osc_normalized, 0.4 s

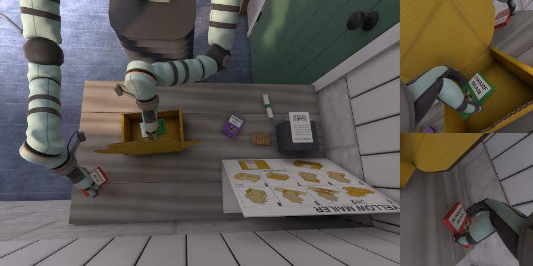R 692 -182 819, 10 -14 -98, 80 61 0, 50, tips 12 11 104, 18 74 106, 4 74 105. L 519 13 839, 0 1 -100, -98 -18 0, 50, tips 13 -5 105, 18 -68 105, 4 -68 105. Base. Camera 671 124 1500, -20 7 -98, 1 100 7

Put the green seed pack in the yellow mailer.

[0.000, 0.002, 0.000, 0.000, 0.000, 0.000, 0.11, 0.000, 0.000, 0.000, 0.000, 0.000, 0.000, 0.000, 0.000, 0.000, 0.015, -0.025, -0.335, -0.003, -0.005, -0.100, 0.12, -0.003, 0.028, 0.006, 0.001, -0.017, 0.006, 0.000, -0.013, 0.005, 0.000, 0.000, 0.000]
